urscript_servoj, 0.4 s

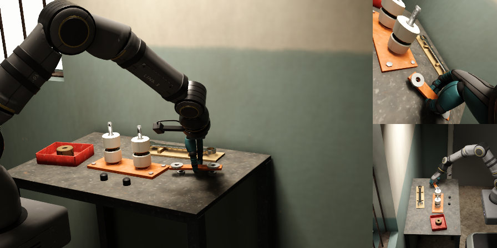R joints 39 39 10 94 45 34 -91, 529 -181 824, 0 0 -100, 92 38 0, 18, tips 13 24 104, 19 55 105, 6 54 105. Torso joints 493. Base. Camera -609 -860 1319, 82 50 -28, 51 -86 -6
servoj([0.6878, 0.6842, 0.1713, 1.6332, 0.7934, 0.5910, -1.5883])
rq_move(199)
set_thumb([0.013, 0.024, 0.104])
set_index([0.019, 0.055, 0.105])
set_middle([0.006, 0.054, 0.105])
set_torso([0.493])
set_base([0.000, 0.000, 0.0000])

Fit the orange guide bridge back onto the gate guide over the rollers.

servoj([0.6312, 0.5278, 0.1371, 1.6913, 0.7502, 0.6322, -1.4410])
rq_move(246)
set_thumb([0.014, 0.035, 0.101])
set_index([0.019, 0.049, 0.103])
set_middle([0.005, 0.049, 0.103])
